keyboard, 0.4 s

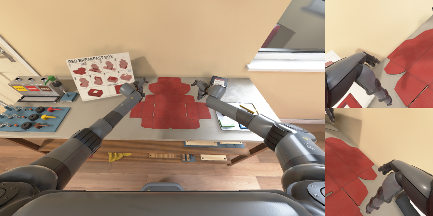R 251 594 621, -9 94 34, -24 -35 91, 96, tips 17 -13 122, 29 106 123, 6 107 125, -18 107 121. L -141 594 652, 11 91 39, -24 40 -88, 96, tips 17 13 122, 29 -106 123, 6 -107 125, -18 -107 121. Base. Head 0 52. Camera 669, 0 79 62, 100 0 0

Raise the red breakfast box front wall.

R> d2 f4 w16 i2 j1
